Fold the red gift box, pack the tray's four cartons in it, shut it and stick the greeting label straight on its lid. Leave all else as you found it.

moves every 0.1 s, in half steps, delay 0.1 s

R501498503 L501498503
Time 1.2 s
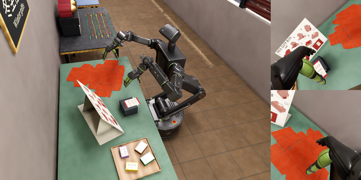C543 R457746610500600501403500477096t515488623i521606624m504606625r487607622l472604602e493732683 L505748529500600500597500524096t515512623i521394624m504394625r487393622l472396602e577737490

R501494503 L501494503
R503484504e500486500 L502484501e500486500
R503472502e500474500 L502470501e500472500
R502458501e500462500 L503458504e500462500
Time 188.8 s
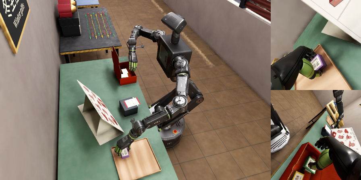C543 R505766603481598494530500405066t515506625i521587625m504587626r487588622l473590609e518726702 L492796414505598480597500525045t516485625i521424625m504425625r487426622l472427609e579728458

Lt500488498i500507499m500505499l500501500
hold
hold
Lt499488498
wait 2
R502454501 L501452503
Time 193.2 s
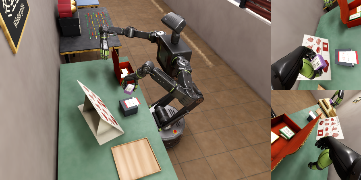C543 R444743614481598494530500405066t515506625i521587625m504587626r487588622l473590609e498721680 L501725494490598482586500450044t515485624i521425626m504426625r487427622l472428609e584707455

L516526610500516500500
L515524607500516500500
L515524607500518500500
L515524607500518500500
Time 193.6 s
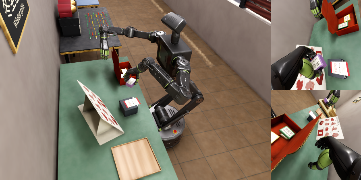C543 R444743614481598493530500405066t515506625i521587625m504587626r487588622l473590609e498721680 L503730514488598483581500441044t515485624i521425626m504426625r487427622l472428609e576707456

L517526608500516500500
L516524606500516500500
L511528607500518500500e416496540
L505530606500518500500
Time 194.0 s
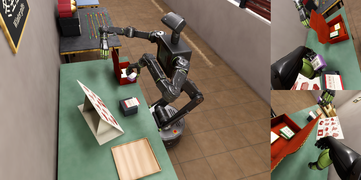C543 R444743614481598493530500405066t515506625i521587625m504587626r487588622l473590609e498721680 L506736537486598484573499431044t515485624i521425626m504426625r487427622l472428609e560708462

L497534604502516501500
L489536602502516501500
L483540599500516500500
L482540598500516500500
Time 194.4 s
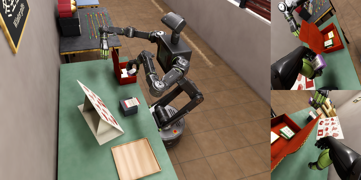C543 R443743614481598493530499405066t515506625i521587625m504587626r487588622l473590609e498721680 L504745563484598486562499422044t515485624i521425626m504426625r487427622l472428609e536710479

L480540597502518501500
L478540596502518501500
L480542597502516501500e450522584
L480540597502516501500e457518584
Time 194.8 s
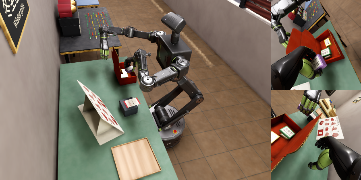C543 R443743614481598493530499405066t515506625i521587625m504587626r487588622l473590609e498721680 L499754584483598489552499414044t515485624i521425626m504426625r487427622l472428609e524715496

L478540596501516503500
L478540596501516503500
L478540596502516501500
L476538595502516501500
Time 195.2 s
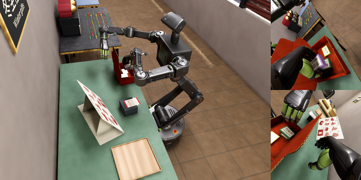C543 R443743614481598493530499405066t515506625i521587625m504587626r487588622l473590609e498721680 L494762603482598490543499410044t515485624i521425626m504426625r487427622l472428609e518719510

L475540596502518501500
L478536588502516501500
L488522553
L496506516501504503500
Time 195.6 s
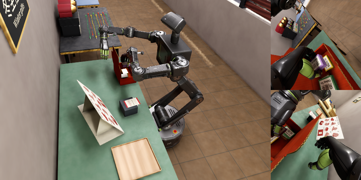C543 R443743614481598493530499405066t515506625i521587625m504587626r487588622l473590609e498721680 L489771624481598493531499405044t515485624i521425626m504426625r487427622l472428609e515724529

L499496497
L500496496502500501500
hold
hold
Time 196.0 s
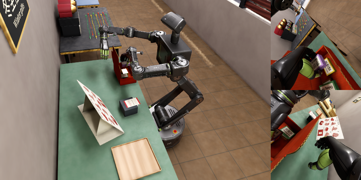C543 R444743614481598493530499405066t515506625i521587625m504587626r487588622l473590609e498721680 L488772626480598494530500405044t515485624i521425626m504426625r487427622l472428609e515725531

L502498497
L503498495
hold
Lt501488498m501505498r501502500
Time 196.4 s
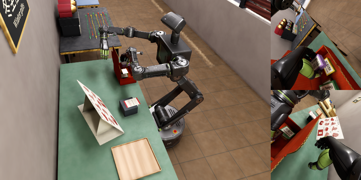C543 R443743614481598493530499405066t515506625i521587625m504587626r487588622l473590609e498721680 L488772626480598494530500405044t515485624i521425626m504426625r487427622l472428609e515725531

hold
hold
L490530494e502510501
L479560493
